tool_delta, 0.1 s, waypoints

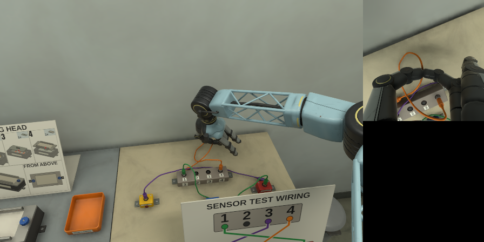R 104 794 681, 15 97 17, 94 -9 -33, 0, tips 0 -12 158, 30 102 174, 0 6 161, -30 99 174. Base. Camera 1719, -3 69 72, 100 4 0

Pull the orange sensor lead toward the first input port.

R505494460497497507500t500519487i500506496m500470476r500496502 B501500500
